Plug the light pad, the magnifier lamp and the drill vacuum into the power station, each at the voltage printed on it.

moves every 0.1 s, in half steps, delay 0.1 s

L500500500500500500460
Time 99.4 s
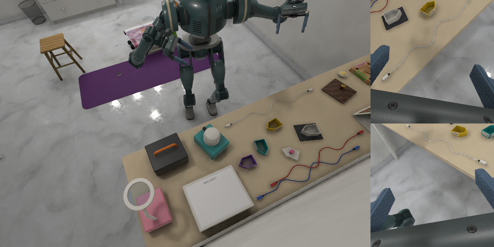C560 R503669448586546479476500403110e418703487 L635664477483565426418532547110e655689561

L487520488501506503460
L467552466500516506460
L450574453501524511460
L447578450501526511466
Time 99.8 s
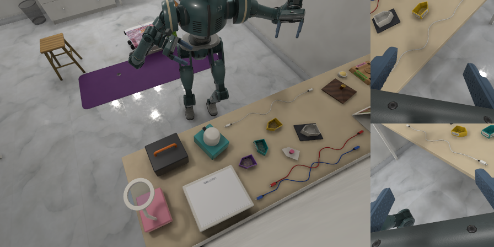C560 R503669448586546479476500403110e418703487 L629673472473565429422528555081e653691562

L461558463501520509500
L483528482
hold
hold
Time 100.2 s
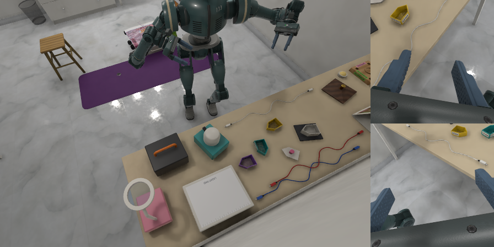C560 R503669448586546479476500403110e418703487 L624681467464564432426525562056e653692562

R500498500 L500498500
R500490500e500490500 L500490500e499490502
R500476500e500476500 L500476500e499474502
R500462500e500462500 L500460500e499460502
R500450500e499452496 L500450500e503452499
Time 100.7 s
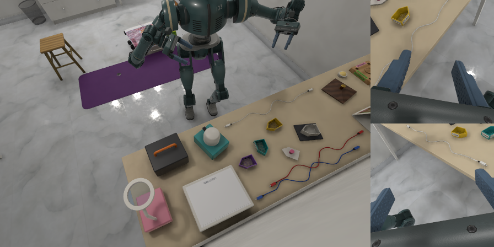C560 R503665448586546479476500403110e418698486 L624677467464564432426525562056e653687562

R500448500e500450494 L500446500e503450497
R500452500e499452496 L500450500e503454499
R500456500e500456500 L500456500e500458500
R500456500e499456502 L500458500e499458502
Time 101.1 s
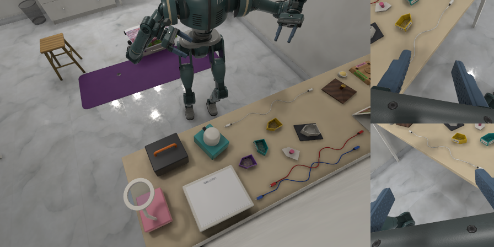C560 R503653448586547479476501403110e418688485 L624665467464564432426525562056e654677561

R500456500e500458500 L500458500e499458502
R500456500e500458500 L500456500e499456502
R500460500e499458502 L500458500e499458502
R500468500e500464508 L500466500e496464505
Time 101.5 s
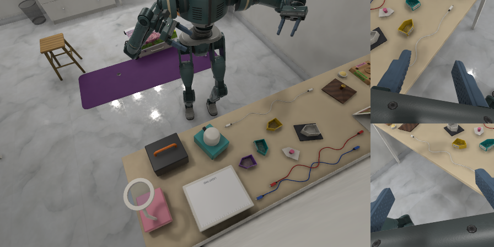C560 R503645448586546479476501403110e418679486 L624657467464564432426525562056e654668561

R500482500e501478509 L500482500e494478505
hold
hold
hold
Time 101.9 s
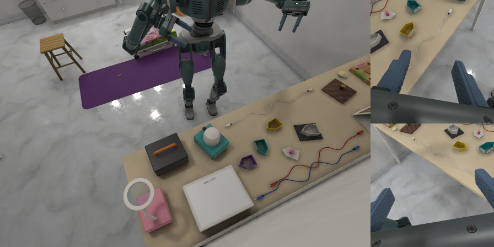C560 R503642448586546479476501403110e418676487 L624654467464564432426525562056e653666562

hold
hold
B501499501
B504495502
B508490504
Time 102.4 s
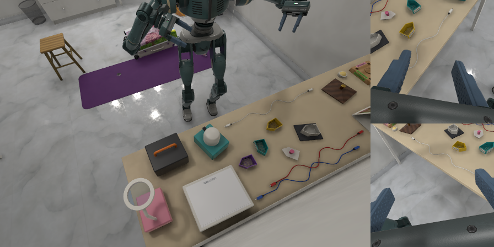C560 R503642448586546479476500403110e418676486 L624654467464564432426525562056e652665562

B512484506
B516480509
B519476511
B522472512
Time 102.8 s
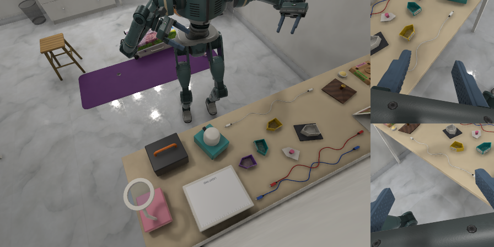C560 R499642441586546481478500402110e413676476 L620654462466564431424525561056e645665557

B525468513
B527466514
B529464515
B530463516
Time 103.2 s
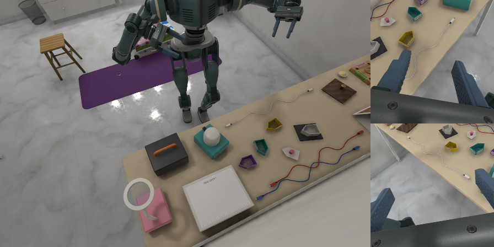C560 R491642427587546484482500402110e404676458 L611654453468564430422525558056e632665549

B530463517
B530463517
B530463516
B529464515
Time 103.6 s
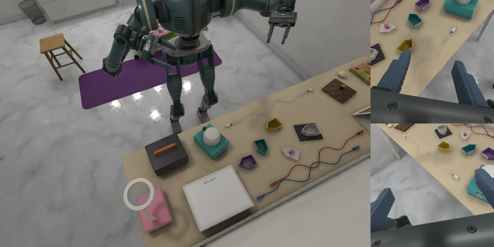C560 R483642409588547489487500401110e395676437 L601654441472564428419525553056e619665539

B526467514
B524470513
B521473512
B518477510
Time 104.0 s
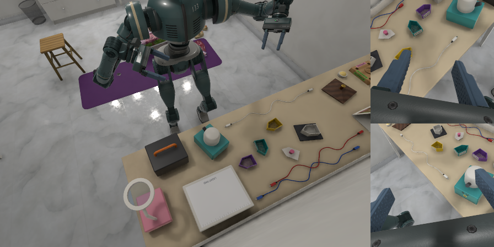C560 R477642394588546492491501400110e388676420 L594654431475564427417525550056e608665530

B515481508
B511486506
B507491504
hold
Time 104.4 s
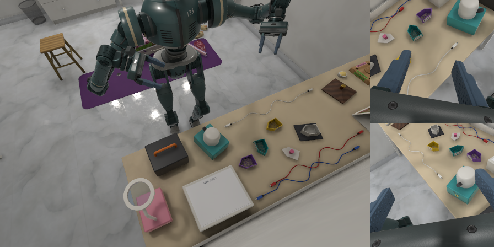C560 R474642387588546494493501400110e385676411 L591654427477564427416525548056e603665526

hold
hold
hold
hold
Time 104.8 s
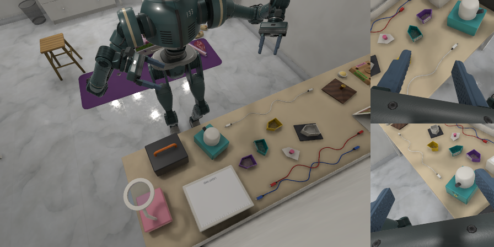C560 R474642388588546494493500400110e385676411 L591654427477564427416525548056e603665526

L484538478500510504500
L470576457500520509500
L465594446502524510500
L465592446502522510500
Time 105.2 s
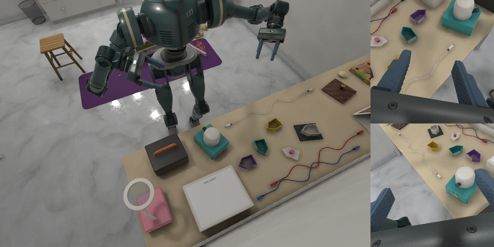C560 R474642387588546494493500400110e385676411 L587664421467563429420521556056e603666525

L462592447502524510500
L464592448502524510500
L466592448502522510500e512512446
L468592449502522510500e496548435
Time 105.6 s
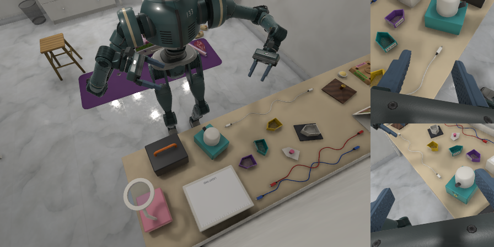C560 R474642387588546494493500400110e385676411 L578685409450561439431514571056e607664517

L466592448503522511500e482570425
L464594448504522509500e472574420
L463592449504522509500
L463590449504522509500
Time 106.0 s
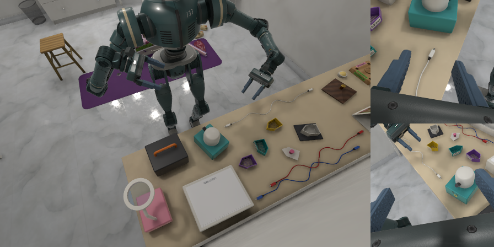C560 R474642387588547494493500400110e385676411 L571705398436558450443507582056e601679500

L465592450504522509500
L465592450505522507500
L462586456503518506500
L463574463504514505500
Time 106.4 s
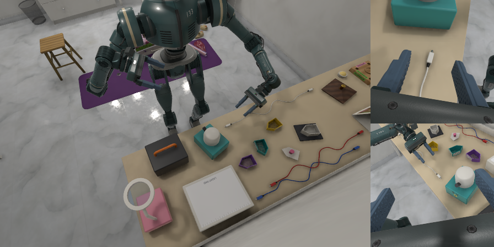C560 R474642387588546494493500400110e385676411 L563724388425555462456502590056e592688483

L477546479
L493516492500502500500
hold
hold
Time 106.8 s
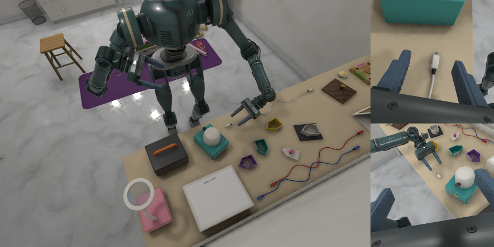C560 R474642387588546494493500400110e385676411 L560729385423554466460500591056e589690477

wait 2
L502500501
hold
L503500499
hold
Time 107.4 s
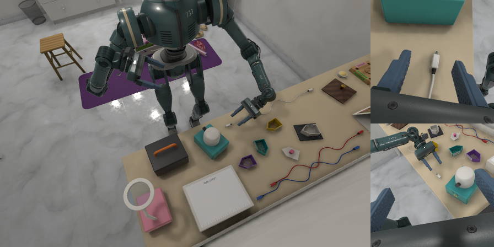C560 R474642387588546494493501400110e385676411 L560729385423554466459500591056e589690477

hold
hold
Le508494502
L500498500e524478501
Le537464499
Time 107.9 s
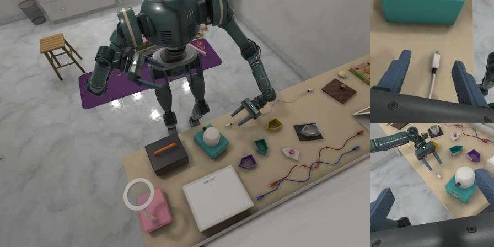C560 R474642387588546494493500400110e385676411 L560730385423554466459500591056e591688477

Le538456497
L500500500e535456493
Le531456492
Le528458490
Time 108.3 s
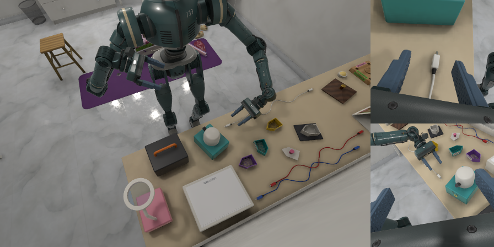C560 R474642387588546494493500400110e385676411 L560729385423555466459500591056e599679476

Le524458488
Le521460486
Le517460484
Le515460483
